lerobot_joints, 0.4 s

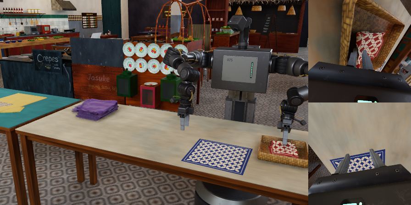R joints 101 17 -115 74 -71 16 59, 616 -196 112, 0 0 -100, -100 3 0, 59. L joints 90 51 -126 136 -51 -59 71, 443 313 36, 57 1 -82, 82 1 57, 16. Torso joints 715. Base. Camera 2003 256 689, -87 -40 -29, -42 91 0
{"right_j1.pos": 100.9, "right_j2.pos": 16.9, "right_j3.pos": -115.4, "right_j4.pos": 74.1, "right_j5.pos": -71.3, "right_j6.pos": 15.8, "right_j7.pos": 59.1, "right_grip.pos": 53, "left_j1.pos": 90.2, "left_j2.pos": 51.2, "left_j3.pos": -126.1, "left_j4.pos": 135.9, "left_j5.pos": -51.3, "left_j6.pos": -58.7, "left_j7.pos": 70.7, "left_grip.pos": 14, "t1.pos": 715.3, "forward.pos": 0.0, "left.pos": 0.0, "turn_left.pos": 0.0}

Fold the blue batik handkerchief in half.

{"right_j1.pos": 100.8, "right_j2.pos": 16.9, "right_j3.pos": -115.4, "right_j4.pos": 74.1, "right_j5.pos": -71.2, "right_j6.pos": 15.7, "right_j7.pos": 59.1, "right_grip.pos": 53, "left_j1.pos": 90.9, "left_j2.pos": 50.7, "left_j3.pos": -126.2, "left_j4.pos": 138.0, "left_j5.pos": -55.0, "left_j6.pos": -59.5, "left_j7.pos": 75.2, "left_grip.pos": 14, "t1.pos": 716.7, "forward.pos": 0.0, "left.pos": 0.0, "turn_left.pos": 0.0}
